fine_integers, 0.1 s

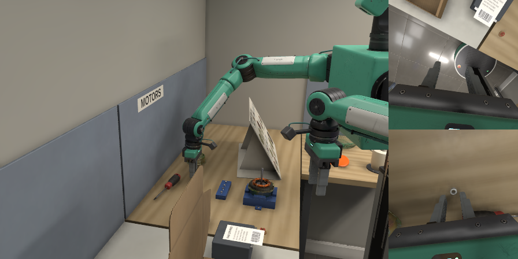R 651 -241 874, 0 0 -100, 28 96 1, 27. L 346 370 1138, 0 0 -100, 0 -100 0, 51. Base. Camera 660 1187 1563, -1 -95 -32, -100 1 0
65109,-24068,87437,4425,31083,79,2661,34586,36994,113815,-31413,-7,-9,5052,0,0,0

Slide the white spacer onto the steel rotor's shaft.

64572,-23701,86154,4411,31091,78,2660,34606,36990,113807,-31421,-6,-10,5052,5,-5,0
